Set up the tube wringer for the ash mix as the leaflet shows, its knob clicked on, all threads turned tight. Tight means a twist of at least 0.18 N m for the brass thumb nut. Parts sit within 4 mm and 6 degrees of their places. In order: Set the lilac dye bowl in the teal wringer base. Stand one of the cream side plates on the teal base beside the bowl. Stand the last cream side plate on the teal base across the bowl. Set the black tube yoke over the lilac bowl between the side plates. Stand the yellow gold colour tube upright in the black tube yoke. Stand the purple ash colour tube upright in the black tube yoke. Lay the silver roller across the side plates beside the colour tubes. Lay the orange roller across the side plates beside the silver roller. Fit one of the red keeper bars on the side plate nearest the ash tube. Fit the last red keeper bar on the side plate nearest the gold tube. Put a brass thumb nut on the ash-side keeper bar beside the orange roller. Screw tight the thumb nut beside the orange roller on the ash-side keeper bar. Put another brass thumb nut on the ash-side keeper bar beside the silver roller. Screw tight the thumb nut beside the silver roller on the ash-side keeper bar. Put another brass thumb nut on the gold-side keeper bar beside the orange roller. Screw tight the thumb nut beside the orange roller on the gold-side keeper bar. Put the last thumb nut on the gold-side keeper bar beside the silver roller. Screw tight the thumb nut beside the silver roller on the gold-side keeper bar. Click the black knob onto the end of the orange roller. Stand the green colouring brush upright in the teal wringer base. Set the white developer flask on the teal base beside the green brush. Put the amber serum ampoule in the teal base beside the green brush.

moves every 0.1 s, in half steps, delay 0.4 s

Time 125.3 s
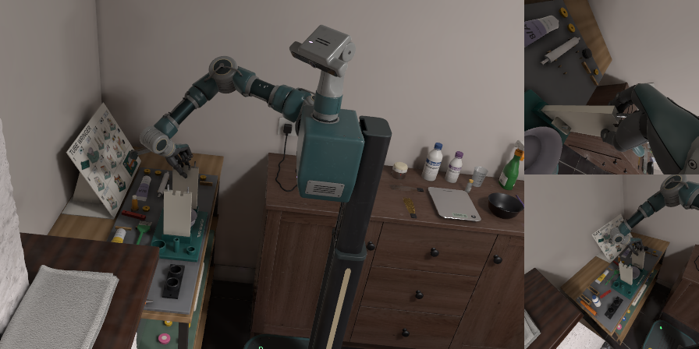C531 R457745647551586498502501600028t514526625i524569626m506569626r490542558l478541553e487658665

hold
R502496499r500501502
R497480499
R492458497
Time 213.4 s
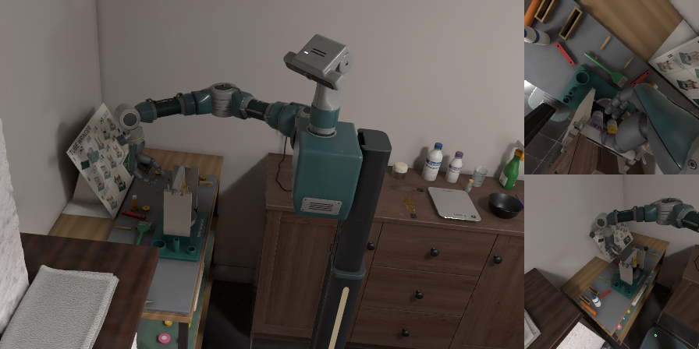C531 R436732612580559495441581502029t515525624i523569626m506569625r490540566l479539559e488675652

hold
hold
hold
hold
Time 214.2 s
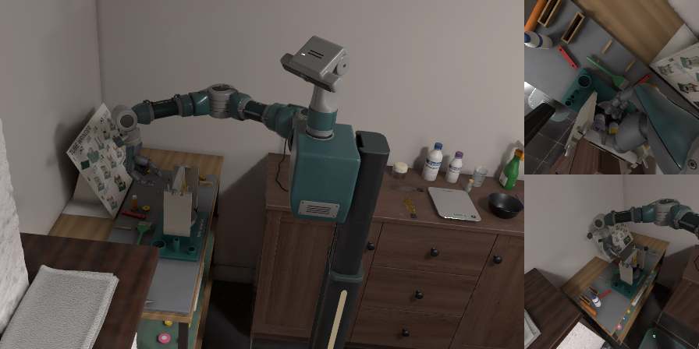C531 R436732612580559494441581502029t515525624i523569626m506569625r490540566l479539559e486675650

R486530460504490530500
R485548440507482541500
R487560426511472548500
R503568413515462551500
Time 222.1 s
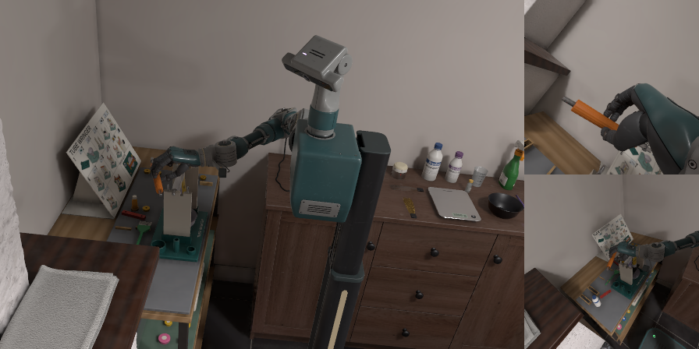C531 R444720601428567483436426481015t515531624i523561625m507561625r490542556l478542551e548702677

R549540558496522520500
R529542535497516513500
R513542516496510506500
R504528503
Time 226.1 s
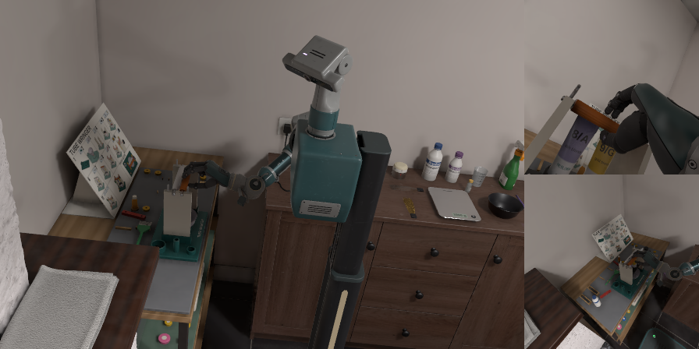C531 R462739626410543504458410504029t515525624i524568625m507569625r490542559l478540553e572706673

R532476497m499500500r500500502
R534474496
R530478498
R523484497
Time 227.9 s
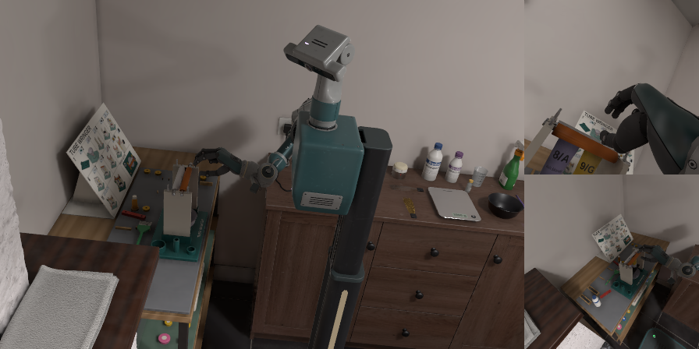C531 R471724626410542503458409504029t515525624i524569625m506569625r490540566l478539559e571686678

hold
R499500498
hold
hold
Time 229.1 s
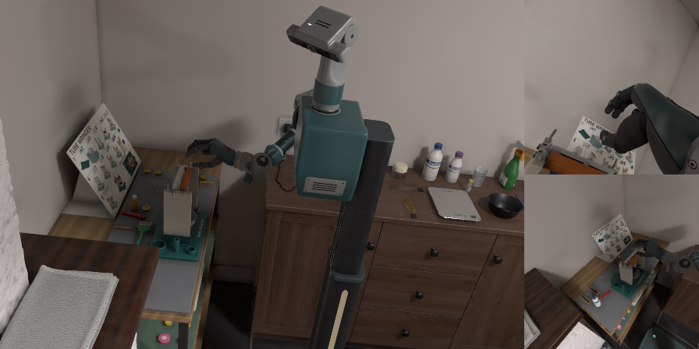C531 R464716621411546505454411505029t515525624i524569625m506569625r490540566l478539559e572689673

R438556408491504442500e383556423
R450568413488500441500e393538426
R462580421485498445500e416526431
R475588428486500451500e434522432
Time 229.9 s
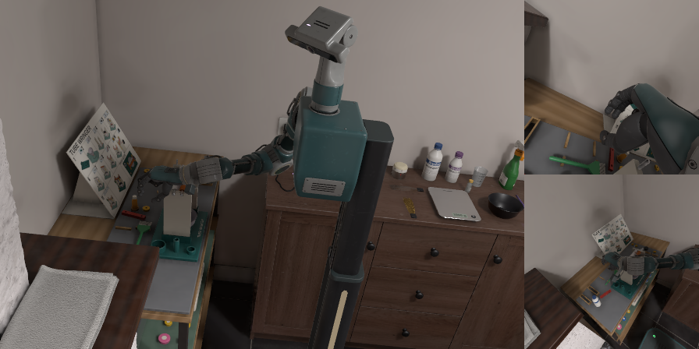C531 R434736588456589504412456518029t515525624i524569625m506569625r490540566l478539559e534722641

R507584465498514479500
R505570470498512483500
R505554479500508487500
R504538485499506489500
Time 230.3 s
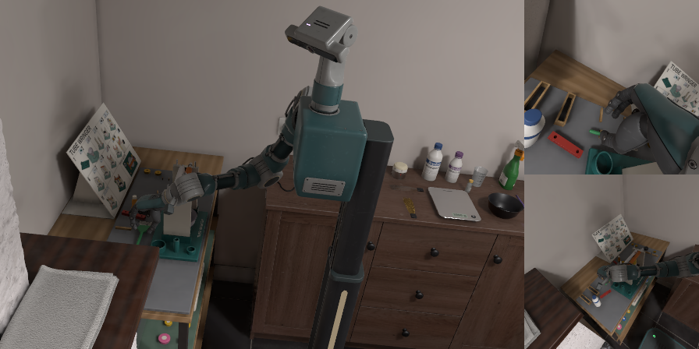C531 R433758576482598500405483526029t515525624i524569625m506569625r490540566l478539559e526726627

R502520490
hold
hold
hold
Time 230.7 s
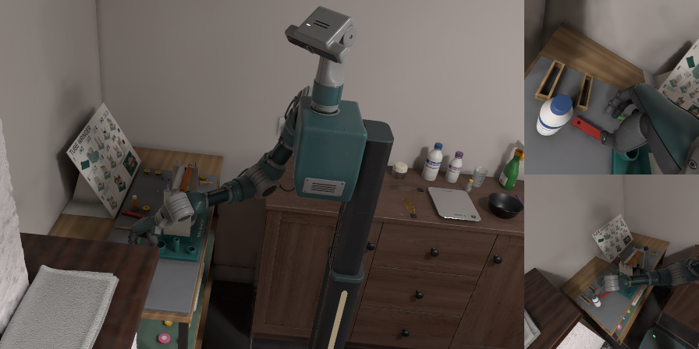C531 R434774570496600499406497534029t515525624i524569625m506569625r490540566l478539559e524729616

R501516502503500501500
R501534502
R501546502
R502544499500498500500
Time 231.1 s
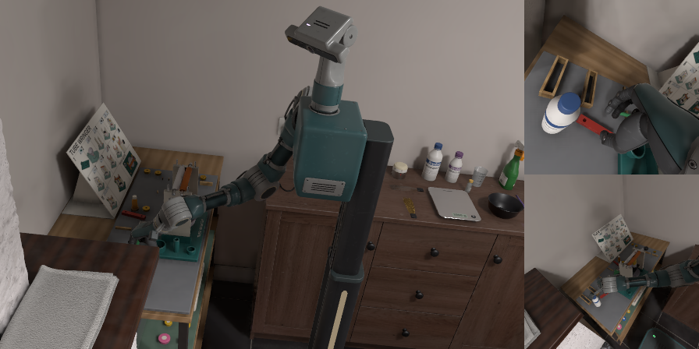C531 R434776569499600499406499535029t515525624i524569625m506569625r490540566l478539559e524729614

R502540499
R502530499e496498497
R502518499e496498500
hold
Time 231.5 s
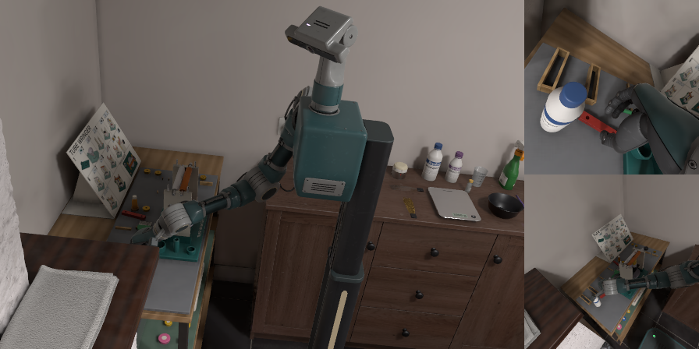C531 R434783570499600500406499535029t515525624i524569625m506569625r490540566l478539559e524729613

hold
hold
Rt500504500i500495500m500495500
hold
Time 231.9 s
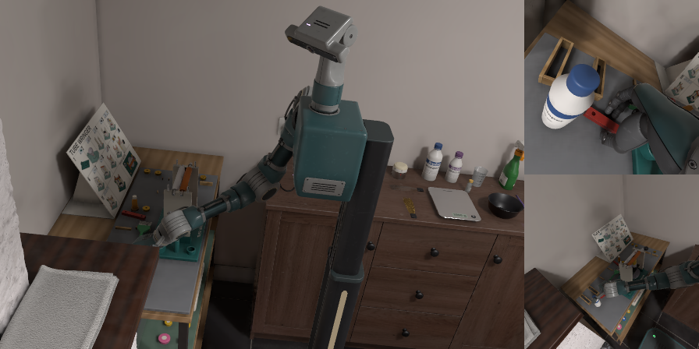C531 R434789570499600500406499534029t515525624i524569625m506569625r490540566l478539559e524729612

Rt500504500i500495500m500495500
Rt500504500i500494500m500495500
Ri500495500m500495500
Rt500503500i500494500m500494500
Rt500504500i500494500m500494500
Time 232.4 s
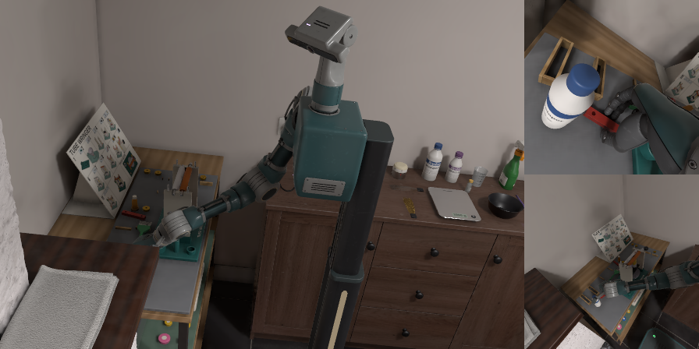C531 R434789570499600500406499534024t515527624i524566626m506567626r490540566l478539559e524729612

Rt500502499i500498499m500499499
Rt501507498i499498498m500498498r500500499
Rt501512496i499497498m500497497r500500497l501500497
R501492497t501512497i499495499m500495498
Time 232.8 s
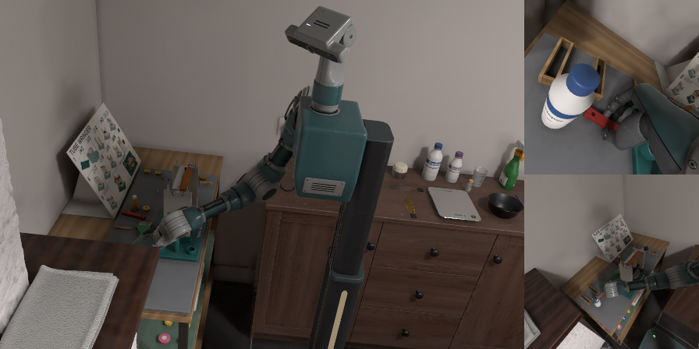C531 R434789570499600500406499534014t515531624i524560626m506560626r490540566l478539559e524729612

R501478497i499494498r500500497
R501466497r500500497l501500498
R502460495l500500498
R503468496r500500497l500500498
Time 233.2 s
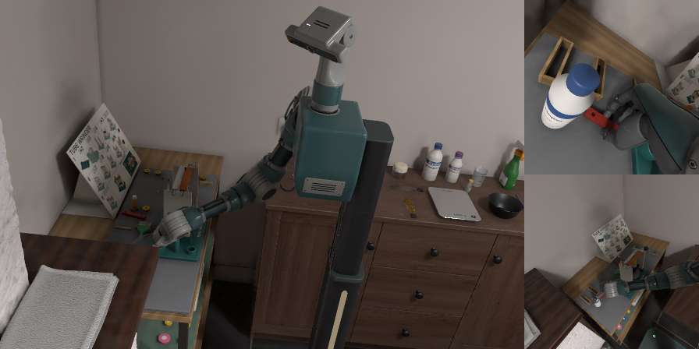C531 R434789570499600500406499534012t515532624i524559625m506559625r490540565l479539558e524729612

R501484497r500500497l500500498
hold
Rr500501498l500501498
hold
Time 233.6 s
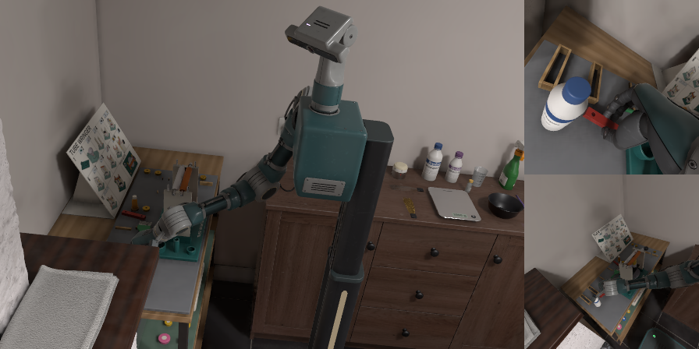C531 R434783570499600500406499534012t515532624i524558625m506559625r490540561l479539555e524729613

R503486501502492499500
R503464505504478498500r499501499l500501499
R502436513503462496500
R504414516504446494500e475466580
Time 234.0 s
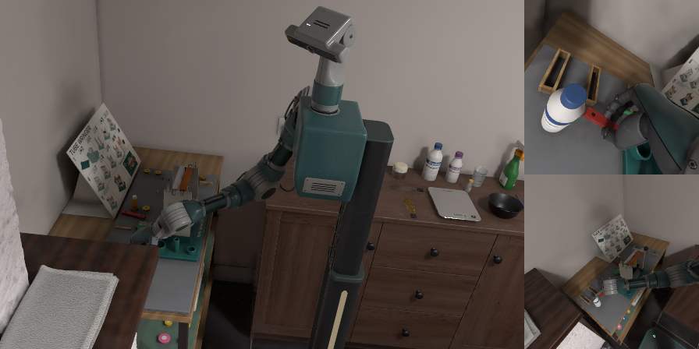C531 R434781570499600500406499534012t515532624i524558625m506559625r490540558l479540552e524729613

R506400521503434492500r500501499e467452595
R510392529503428492500
R516388537501426493500
R525384546499426494500
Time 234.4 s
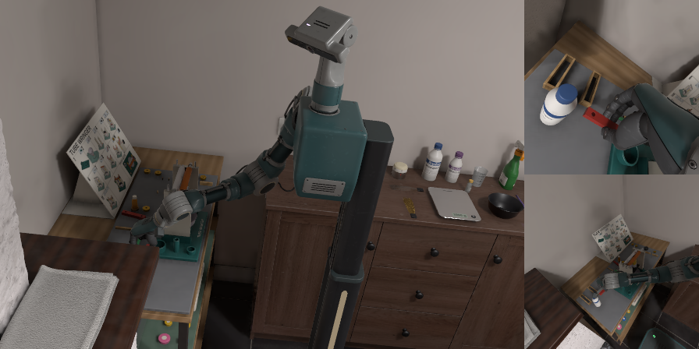C531 R434774571500600501402500520012t515532624i524558625m506559625r490541557l478541551e523727619

R535388556497426495500
R541394564496426496500
R544404570494426496500
R548416572493426495500
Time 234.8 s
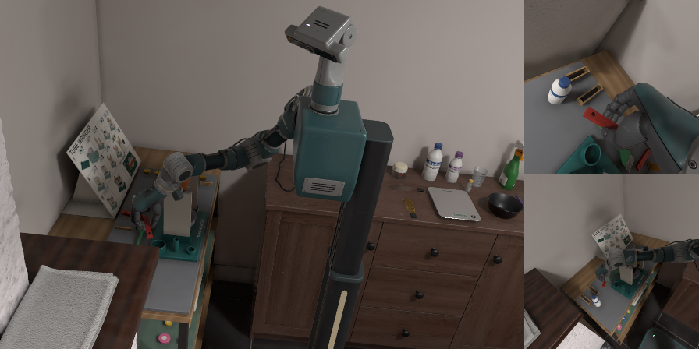C531 R437750578503600505407505465012t515532624i524558625m506559625r490542556l478541551e517716639

R547436566492428497500
R542458557490430503500
R536480545489436505500
R531498536489446505500
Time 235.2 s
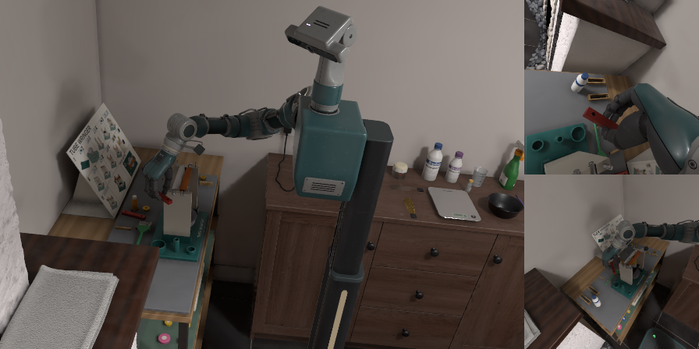C531 R444731590502600505432505426012t515532624i524558625m506559625r490542556l478541551e518699659

R522518522493462504500
R513532512496480502500
R505532502
hold
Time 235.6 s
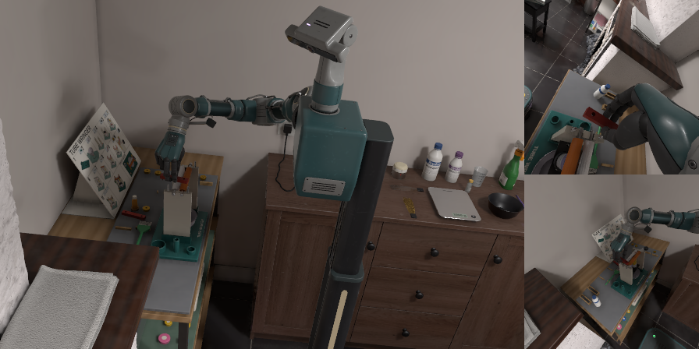C531 R454721603498600499481498402012t515532624i524558625m506559625r490542556l478541551e524690668

R501504497502500499500
hold
hold
hold
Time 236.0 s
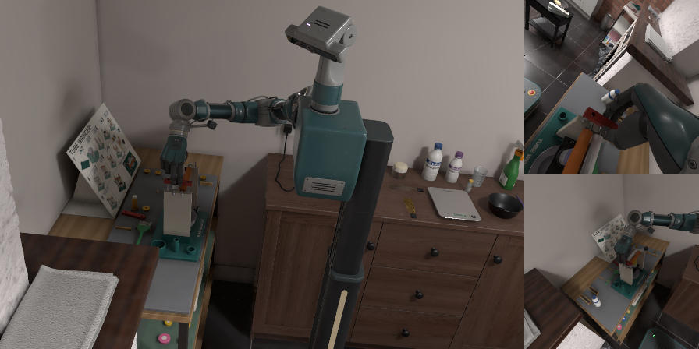C531 R456726606497600496494496400012t515532624i524558625m506559625r490542556l478541551e526691669

R502500499500502500500
R503504501
R502508499
R504510498
R503512496t502511497i499495499r500501499
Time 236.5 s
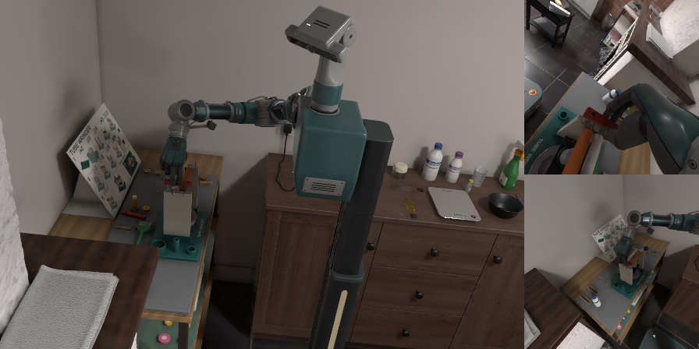C531 R456727606498600496494496400012t515532624i524558625m506559625r490542556l478541551e526691668

R503512496
R503512496
R501510497
R501510497
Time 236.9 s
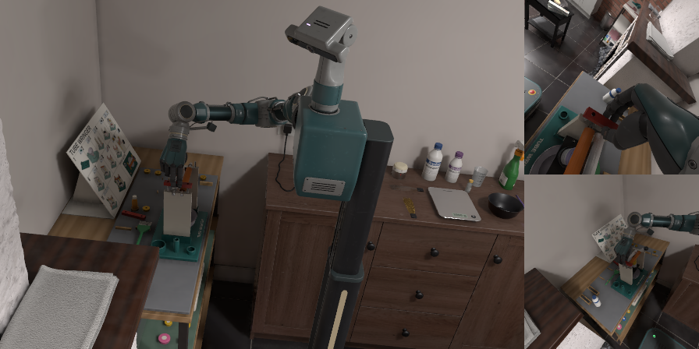C531 R456729606498600496493496400012t515532624i524558625m506559625r490542556l478541551e527691668

R501510497
R503512496
R503510496
R504510498
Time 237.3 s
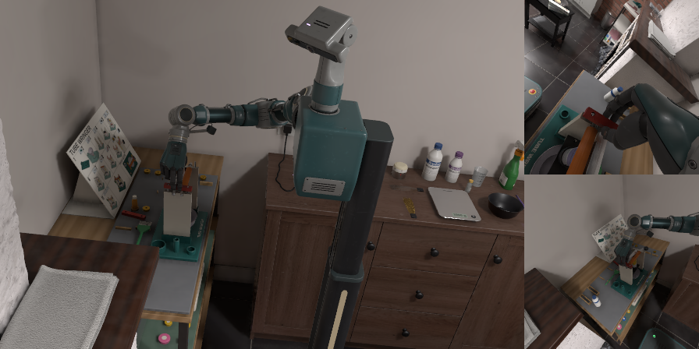C531 R456732606498600496493496400012t515532624i524559626m506559625r490543556l478541551e527692668

R504508498
R501498497
R501496497
hold
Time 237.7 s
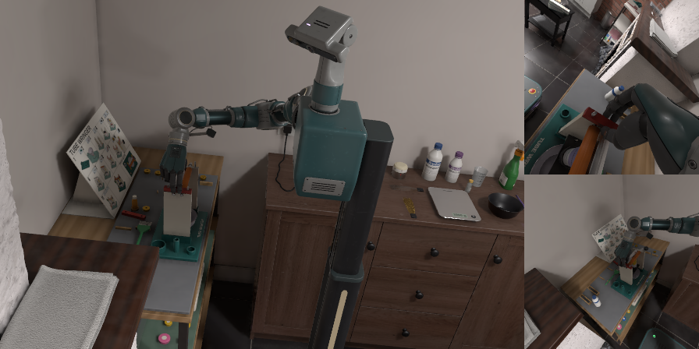C531 R455734606498600496493496400012t515532624i524559626m506559625r490543556l478541551e527693667

hold
hold
hold
Rt501510497i499495498
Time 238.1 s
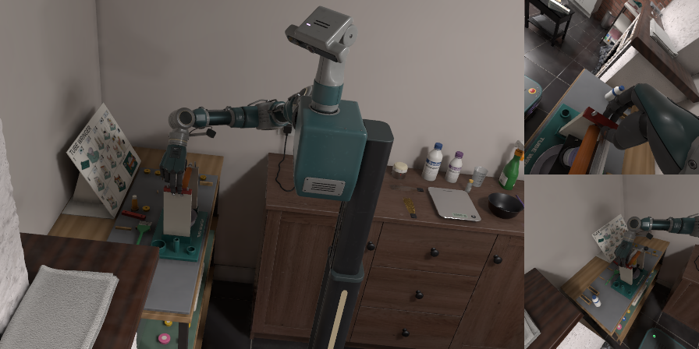C531 R455734606498600496493496400012t516532624i524559626m506559625r490543556l478541551e527693667

Rt500504499i500498499m500498499
Rt500499500i500501500m500501500
Ri500501500
Rt500499500i500502500m500502500
Rt500498500i500502500m500502500
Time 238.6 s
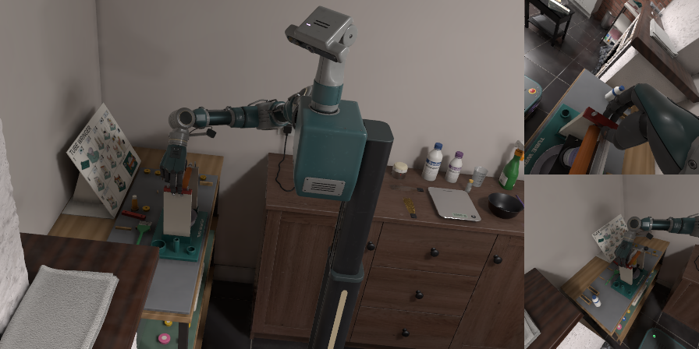C531 R456734606498600496493496400012t515532624i524559626m506559625r490543556l478541551e527693667

Rt500496500i500504500m500504500
hold
hold
hold
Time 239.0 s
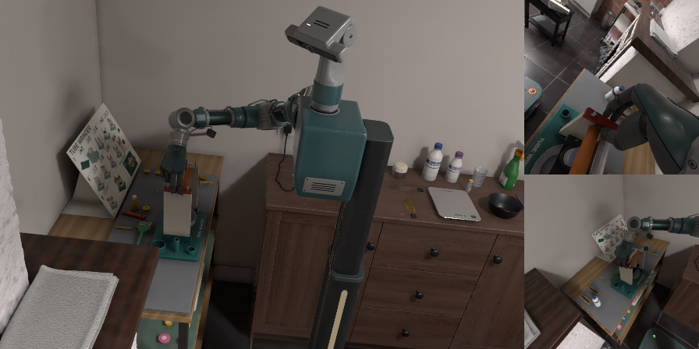C531 R456734606498600496493496400015t515530624i524561626m506561626r490543556l478541551e527693667

hold
R502488499
R502474499
R502462499t500501500i500502500m500501500r500499504l500500502
R504456498t500502500i500501500l500499503
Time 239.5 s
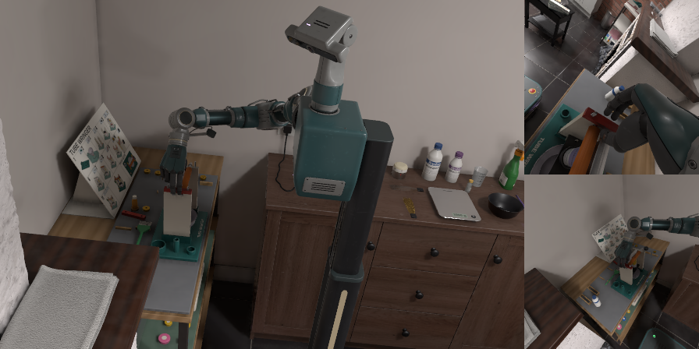C531 R456734606498600496493496400023t515527624i524564626m506565626r490543556l478541551e527693667

R504466498r500498507l501498506
Rt500501500
R501496497r500501503l500500503
Rr500500502l500500502
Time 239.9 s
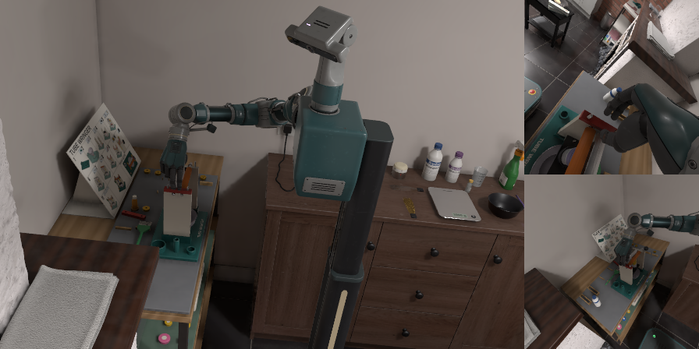C531 R456729606498600496493496400023t515527624i524565626m506565626r490542558l478541552e527692668

Rr500500502l500500502
Rr500499502
hold
hold
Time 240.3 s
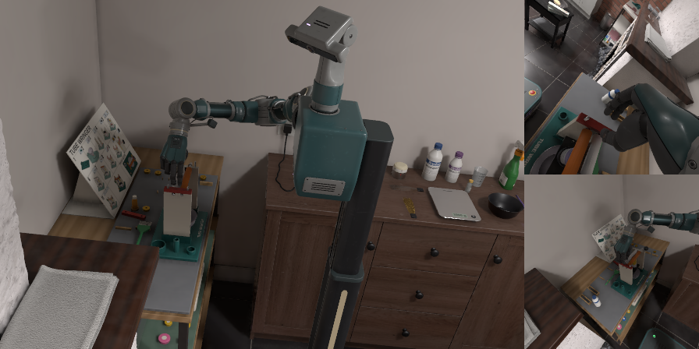C531 R456725606498600496493496400022t515528624i524565626m506566626r490541563l478540557e526691669

hold
Ri500501500
Rt500494502i499508502m499495497
R503498496t499481502i497522502m499482482
Rt500468500i495531499m499480465
Rt500467497i495530496m499487461
R501500497m501495472
Ri496508498m501500485
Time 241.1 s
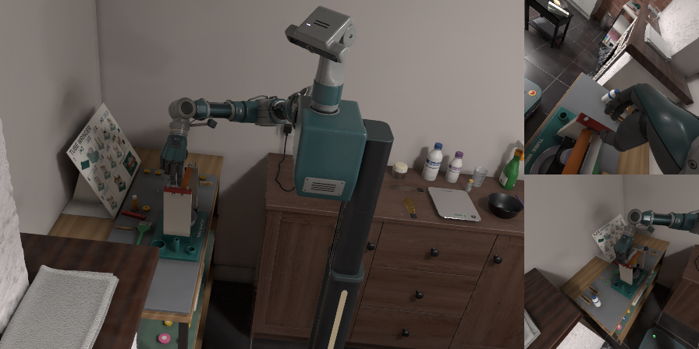C531 R456725606498600496493496400027t515525625i524571627m506562623r490541566l478539559e526691669

Rm501500492
hold
Ri499500500
R498492496504508500500t500510501i499495501
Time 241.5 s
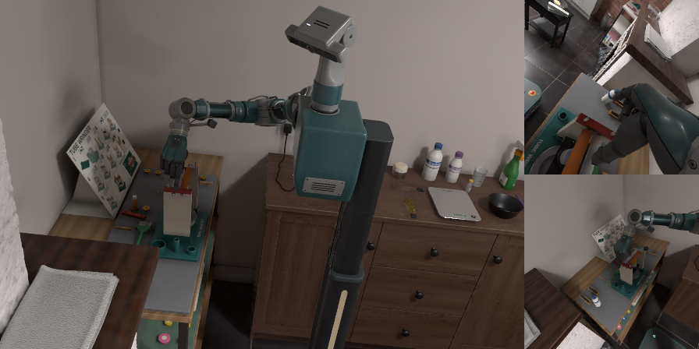C531 R456726606498600496493496400069t515490624i518605624m506544580r490541566l478539559e526691669

R491480496511520499500t500516501i499490501
R484468495519534497500t500515501i500489501
R477456494527546495500t500512500i500488500
R471450492531556495500t500513500i500487500
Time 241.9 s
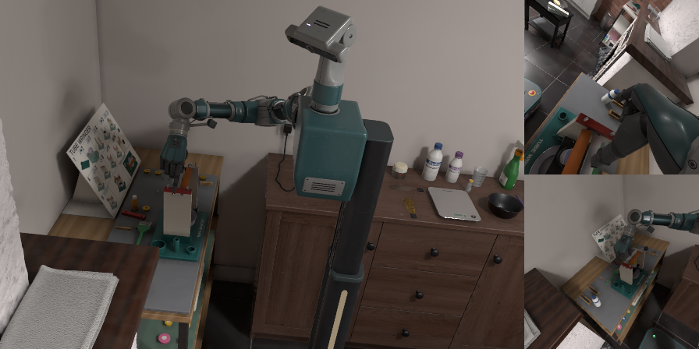C531 R456725606498600497493496400071t515489623i515605624m506544574r490541566l478539559e526691668

R470448493534562496500t500514500i500487500
R470452493535564498500t500512500i500487500
R470456495533564499500t500510500i500488500
R472462494533566499500t500498500i500498500
